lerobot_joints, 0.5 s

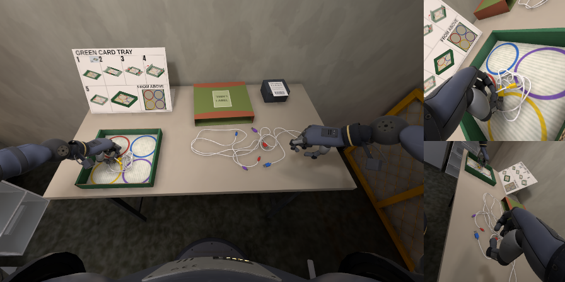R joints 54 82 -74 109 123 -41 -65, 435 -299 959, 7 16 -98, 39 90 18, 8, tips 17 30 106, 18 64 108, 6 43 74, -10 40 66, -21 39 60. L joints 66 74 -105 90 98 -16 -22, 490 409 827, 0 0 -100, -88 47 0, 0, tips 18 -41 107, 19 -54 108, 6 -44 65, -10 -42 58, -21 -41 52. Torso joints 763. Base. Head 0 54. Camera 123 0 1464, 58 0 -81, 0 -100 0
{"right_j1.pos": 53.7, "right_j2.pos": 82.4, "right_j3.pos": -74.3, "right_j4.pos": 109.0, "right_j5.pos": 122.8, "right_j6.pos": -41.3, "right_j7.pos": -65.0, "right_grip.pos": 9, "right_thumb_x.pos": 17.4, "right_thumb_y.pos": 30.4, "right_thumb_z.pos": 105.9, "right_index_x.pos": 17.9, "right_index_y.pos": 63.6, "right_index_z.pos": 107.5, "right_middle_x.pos": 6.2, "right_middle_y.pos": 43.5, "right_middle_z.pos": 74.2, "right_ring_x.pos": -9.7, "right_ring_y.pos": 40.0, "right_ring_z.pos": 65.9, "right_little_x.pos": -21.5, "right_little_y.pos": 39.1, "right_little_z.pos": 59.5, "left_j1.pos": 66.2, "left_j2.pos": 73.8, "left_j3.pos": -105.0, "left_j4.pos": 90.3, "left_j5.pos": 98.3, "left_j6.pos": -16.4, "left_j7.pos": -22.3, "left_grip.pos": 0, "left_thumb_x.pos": 18.2, "left_thumb_y.pos": -40.9, "left_thumb_z.pos": 106.8, "left_index_x.pos": 19.3, "left_index_y.pos": -53.8, "left_index_z.pos": 108.2, "left_middle_x.pos": 6.3, "left_middle_y.pos": -44.3, "left_middle_z.pos": 64.8, "left_ring_x.pos": -10.4, "left_ring_y.pos": -41.7, "left_ring_z.pos": 57.6, "left_little_x.pos": -21.5, "left_little_y.pos": -40.9, "left_little_z.pos": 52.3, "t1.pos": 762.7, "forward.pos": 0.0, "left.pos": 0.0, "turn_left.pos": 0.0, "pan.pos": 0.0, "tilt.pos": 54.3}

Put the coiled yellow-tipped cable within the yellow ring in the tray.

{"right_j1.pos": 53.7, "right_j2.pos": 82.4, "right_j3.pos": -74.3, "right_j4.pos": 108.9, "right_j5.pos": 122.8, "right_j6.pos": -41.4, "right_j7.pos": -65.0, "right_grip.pos": 8, "right_thumb_x.pos": 17.7, "right_thumb_y.pos": 30.7, "right_thumb_z.pos": 106.7, "right_index_x.pos": 17.9, "right_index_y.pos": 63.6, "right_index_z.pos": 107.2, "right_middle_x.pos": 6.1, "right_middle_y.pos": 43.1, "right_middle_z.pos": 73.8, "right_ring_x.pos": -9.7, "right_ring_y.pos": 40.8, "right_ring_z.pos": 65.4, "right_little_x.pos": -21.2, "right_little_y.pos": 39.7, "right_little_z.pos": 59.7, "left_j1.pos": 57.6, "left_j2.pos": 67.7, "left_j3.pos": -89.5, "left_j4.pos": 79.0, "left_j5.pos": 124.8, "left_j6.pos": -38.2, "left_j7.pos": -72.6, "left_grip.pos": 0, "left_thumb_x.pos": 17.9, "left_thumb_y.pos": -45.2, "left_thumb_z.pos": 104.4, "left_index_x.pos": 19.6, "left_index_y.pos": -48.8, "left_index_z.pos": 105.7, "left_middle_x.pos": 6.3, "left_middle_y.pos": -43.8, "left_middle_z.pos": 65.2, "left_ring_x.pos": -10.5, "left_ring_y.pos": -41.9, "left_ring_z.pos": 57.3, "left_little_x.pos": -20.7, "left_little_y.pos": -40.1, "left_little_z.pos": 53.1, "t1.pos": 762.7, "forward.pos": 0.0, "left.pos": 0.0, "turn_left.pos": 0.0, "pan.pos": 0.0, "tilt.pos": 54.3}
